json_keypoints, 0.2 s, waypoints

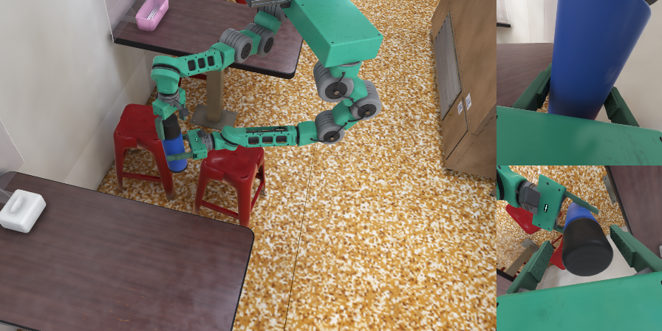R 527 127 277, 0 0 -100, 80 60 0, 103. L 555 124 157, 100 -5 0, -5 -100 0, 74. Base. Camera 696 1105 1319, -27 -56 -79, -93 35 8
{"right": {"points": [527.5, 127.2, 396.8, 478.3, 90.1, 276.9, 576.3, 163.8, 276.7]}, "left": {"points": [434.7, 130.6, 157.2, 552.0, 77.2, 156.9, 557.1, 170.9, 157.2]}, "base": [0.0, 0.0, 0.000]}

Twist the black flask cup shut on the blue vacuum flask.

{"right": {"points": [528.3, 127.3, 396.9, 482.3, 92.6, 277.0, 574.0, 161.7, 276.8]}, "left": {"points": [435.1, 130.7, 158.0, 552.6, 82.0, 157.8, 557.2, 166.2, 158.0]}}
